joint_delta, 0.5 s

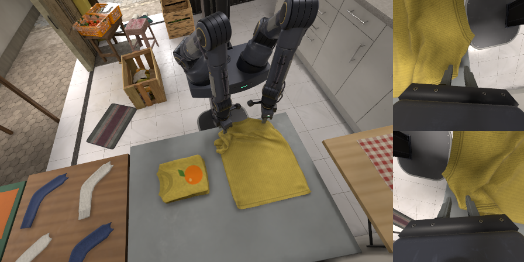R joints -33 58 -24 123 5 8 -95, 346 -110 32, 0 0 -100, 95 31 0, 34. L joints -26 56 -18 124 -31 8 -62, 346 120 30, 0 0 -100, -95 30 0, 26. Torso joints 572. Base. Camera 866 -241 911, -53 -1 -85, 20 97 -14

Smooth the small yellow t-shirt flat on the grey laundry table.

R450421440518561573516504 L510406512519530572515510
